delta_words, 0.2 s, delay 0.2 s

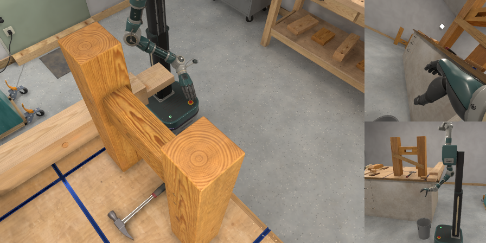R 47 1425 1190, 26 86 -44, 21 -49 -85, 86, tips 15 -4 125, 21 97 126, 4 97 125, -13 98 122, -27 98 106. Camera 2204, -1 82 57, 100 1 0

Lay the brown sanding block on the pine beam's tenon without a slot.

R right 1 up 17 near 10 tipnear 1 cw 3 tipleft 1 open 1t500499500i500500500m500500500r500501500l500500500
